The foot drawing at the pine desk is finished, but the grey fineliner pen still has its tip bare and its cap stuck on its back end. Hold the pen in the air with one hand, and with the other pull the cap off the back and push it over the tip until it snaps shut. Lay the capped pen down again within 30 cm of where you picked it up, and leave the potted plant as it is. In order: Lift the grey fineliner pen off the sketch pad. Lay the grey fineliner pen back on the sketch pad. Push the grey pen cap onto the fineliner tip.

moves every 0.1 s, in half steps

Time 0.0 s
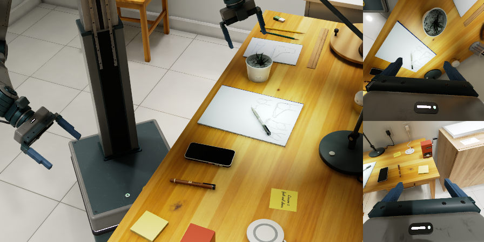C540 R412735500576550458448507415110e335719606 L547730624531593481593474527110e563660717

R498498502 L498498502500500500493
L497510492494490503500
L492532477483472507500
L488546464472450513500
L487546462462432517500
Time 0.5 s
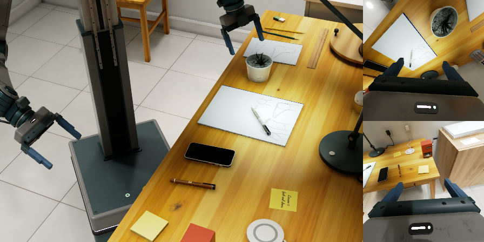C540 R412735500576550458448507415110e335719606 L546735620530593477587483546103e553674720

L490540463457420520485
L494538465454412524500
L496538464454408526492
L496538464456406528500
L496538466459406532493
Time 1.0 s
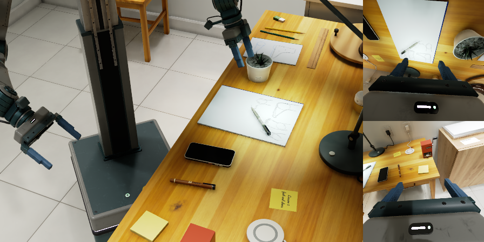C540 R412735500576550458448507415110e335719606 L545744612532589468540518590073e534693720

L496536466460406536500
L498536464460406537493
L500536464460406539500
L501536461463408543492
L501534461463410545500
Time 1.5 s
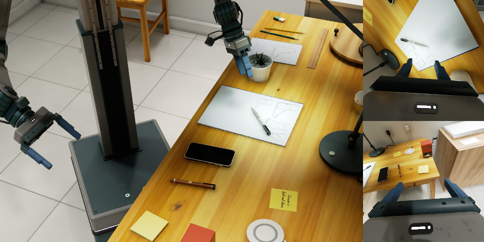C540 R412735500576550458448507415110e335719606 L545752605530588464474544586058e522704715

L503530461464412549493
L505528461464414549500
L509524460462416551494
L513522459462420551500
L517516458463422553500
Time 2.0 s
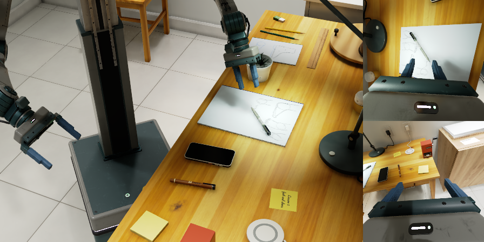C540 R412735500576550458448507415110e335719606 L547759595522587456413538531045e521708709

L523512459463422553500
L526510461461422554500
L526514465461424554500
L520514474467438544500
L512508488480462526500
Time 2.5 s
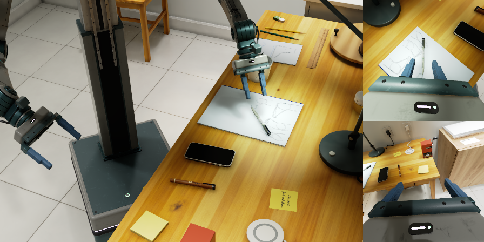C540 R412735500576550458448507415110e335719606 L552762587517581444403503475045e525707706

hold
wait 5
L498496502
hold
hold
hold
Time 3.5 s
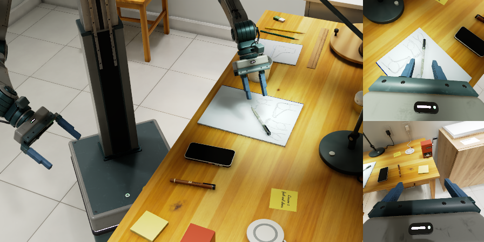C540 R412735500576550458448507415110e335719606 L552762587518580443404500471045e525707707

L503528483498500500500
L508558466498500502496
L509574460
L508568466500502500490
L505554481
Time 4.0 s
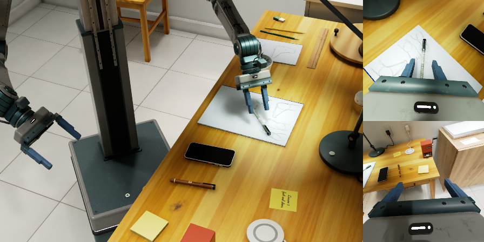C540 R412735500576550458448507415110e335719606 L554774581517580442404499472045e519713699

L502542489500500500487
L501532496
R498496502 L499524496
L500514498
hold
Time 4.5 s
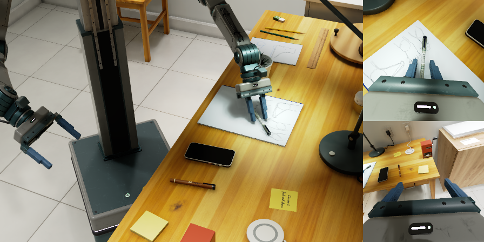C540 R412735500576550458448507415110e335718606 L554780579517580442404499471032e516716694

hold
hold
L500502502
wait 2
L500500500500500500490
L500498500500500500468
L500496500
hold
L500496500
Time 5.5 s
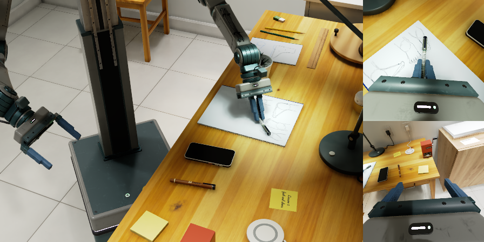C540 R412735500576550458448507415110e335719606 L554780579517580442404500471009e516716694

R502498502502500500500 L498492500
R527498503516498497500 L488470492498502502500
R556498504532498494484 L477446482497502507500
R580496502543498492500 L453430462496506513500
R588498503550498493470 L429428443495508519500
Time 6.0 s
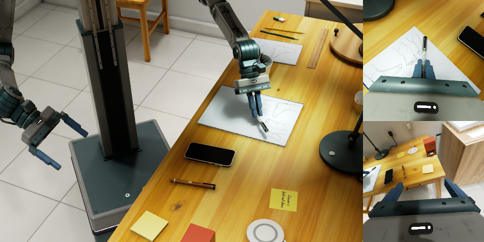C540 R419735501578553466449521416108e343720602 L551773576514580441404496472008e517716694

R590496503552498495500 L410436428492510524500
R588496503554498495480 L401442420492512526500
R588494503554498497500 L396448417492512526500
R590494505552500497486 L394450415490512526500
R592492504553500499500 L394454417490512526500
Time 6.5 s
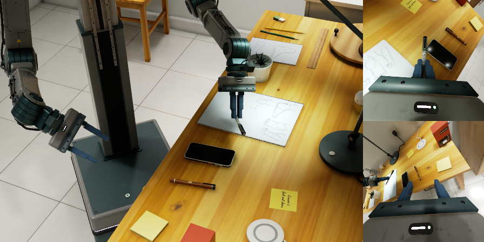C540 R439735501580559489451553431052e365721590 L531761559495577437404478481008e507722681

R592492504553502501486 L394456417491512528500
R590492505553502503500 L394456417493512528500
R590492505553500503495 L394456417493512528500
R588494505553500503500 L394454417492510526500
R587494507552500505500 L394452419492510526500
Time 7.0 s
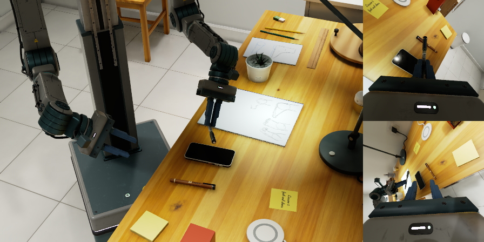C540 R457734501579560510450574454033e385715579 L511753543477571434409460489008e493726663

R585496510550500507500 L396450419492510526500
R583498512548498508500 L399448420492510526500
R578504515546498508500 L403448422492510522500
R566510517540498507500 L411450430495508517500
R543508515525498504500 L437464452
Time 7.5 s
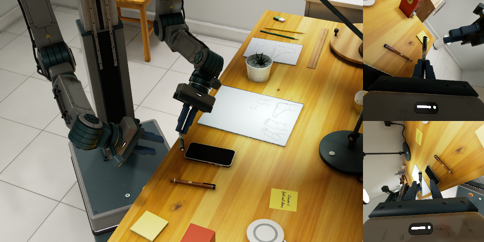C540 R476735503576556534446583485033e399706569 L487742524459561432418443499008e479725645

L468478477499502504500
hold
R499496504500500500500
hold
hold
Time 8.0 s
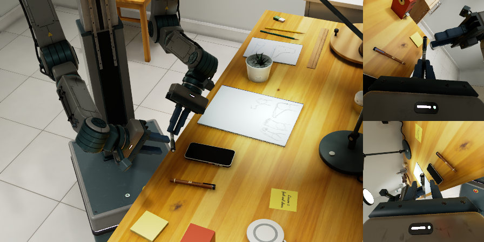C540 R478736505575554537446583489033e401705568 L483740521457560432419442500008e476724642

R500498500
hold
R498494502 L498498502
hold
hold
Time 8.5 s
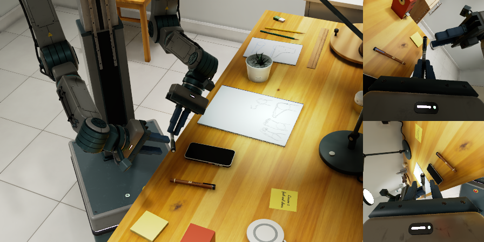C540 R478736504575554537446583489033e401704568 L483740521457560433419442500008e476724642

hold
hold
R520510511
R540520519500502502500
R549526526
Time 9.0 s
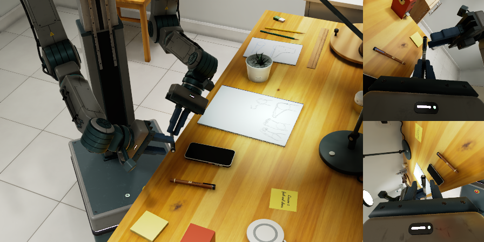C540 R482738506575554537445583489033e403704568 L483740521457560433419442500008e476724642

R543522523
R525514516
hold
hold
R498496502500500500466
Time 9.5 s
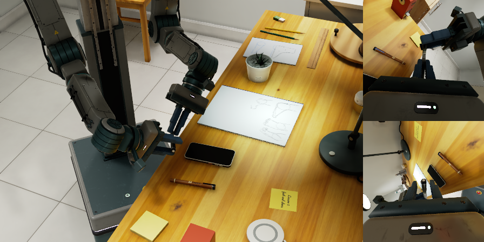C540 R487741508575555537445583490033e406704570 L483740521457560433419442500008e476724642

R500496502
hold
hold
hold
hold
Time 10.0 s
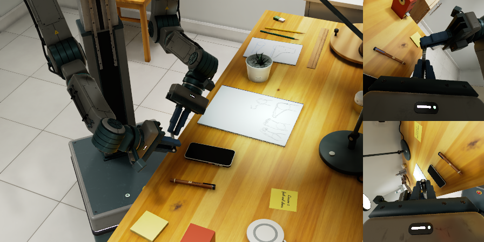C540 R487740508575555537445583490013e407704570 L483740521457560432419442500008e476724642

R498496500
R499496492
R499496482
R500494465
R501494459
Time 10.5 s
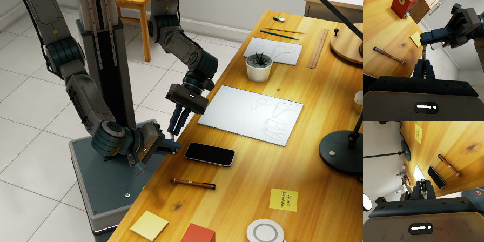C540 R487740505575555537445583490013e407702567 L483740521457560433419442500008e476724642

R501494469
R499496484
hold
hold
hold
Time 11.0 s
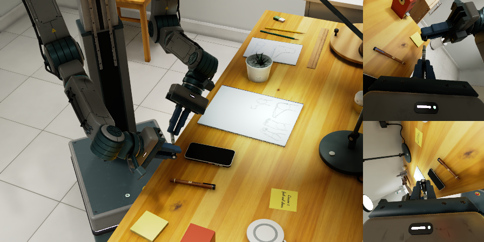C540 R487740501575555537445583490013e407698562 L483740521457560433419442500009e476724642

hold
hold
R483488507475482484500 L512500498514494508500
R466478512450464470500 L521500494527488514500
R452470518432452461500 L529500491538484518500
R453468520428448458500 L527500489542484517500
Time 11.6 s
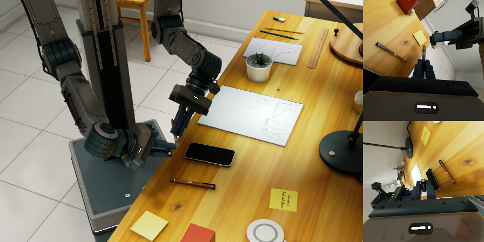C540 R483737502576553537459584463013e404702565 L486740520457565438423437488009e480723638

R457468524426446458500 L522502488542484519500
R464468525425446456500 L516500487542484519500
R470466528425446456500 L511502484542484519500
R475468531425446456500 L505500483542484519500
R481468532425446456500 L499500480542484519500
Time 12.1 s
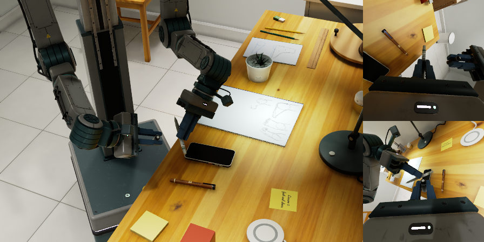C540 R475731507578549539507554416013e398707570 L490741517453576455435435460009e486719625

R486470535426446458500 L492498479542484519500
R492468536426446458500 L488498478540484519500
R496468537426446458500 L484498476540484517500
R501468540425446456500 L477498474540484517500
R505468542425446456500 L471496471542484519500
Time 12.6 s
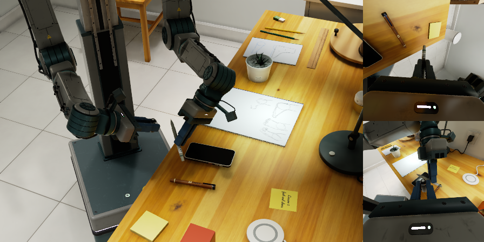C540 R474725515577548543551495414013e398710575 L487742511446580472450444434009e489712612

R512468545425446456500 L464496470542482519500
R515472542430450459500 L462496470540484517500
R515484526450464470500 L472496479526488512500
R510498510 L486496490513494506500
R506506499
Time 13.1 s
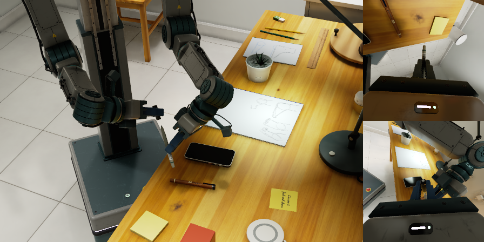C540 R476721521575548546566449444013e401711579 L481742506440578486463457418009e490705601

R502506498
R500502498
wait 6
R499498504
hold
hold
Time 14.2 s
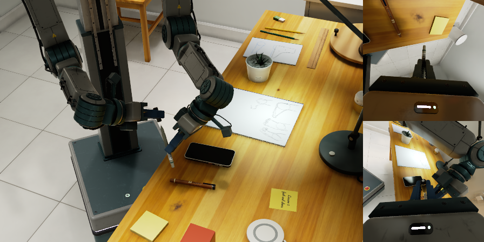C540 R476722521575548546566448446013e401711579 L481742506439578486464457417009e490705601

hold
R502504498498500500500
R505512493
R508520488
R508522486
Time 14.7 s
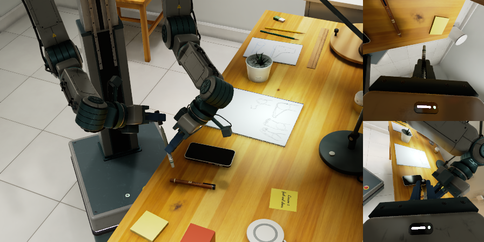C540 R477724520575548546566448446013e402710578 L481742506439578486464457417009e490705601

R504518489
R501508496
hold
L498496502
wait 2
R503510495
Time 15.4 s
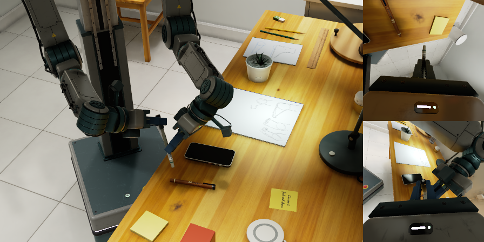C540 R478727518575548545566448446013e402710577 L481742506439578486464457417009e490705601

R506520487
R509528482
R509528482
R506520489
hold
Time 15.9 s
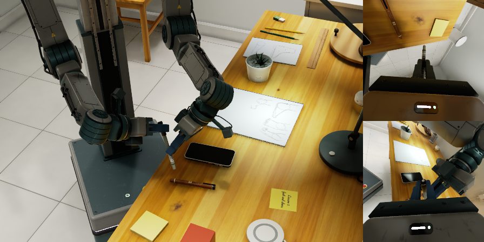C540 R479730515575547547566448447013e402708573 L482743505441579485464458417009e490705601

hold
R501510496
hold
hold
R499496504
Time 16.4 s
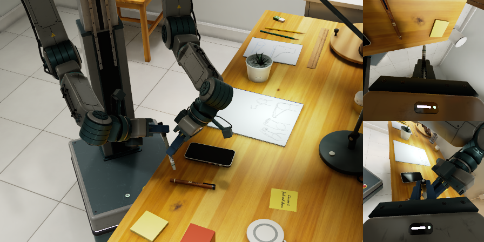C540 R479731515575547547566448447013e402708573 L482743505441580485464458417009e490705601

R496484511
R494484513
R496488511
hold
hold
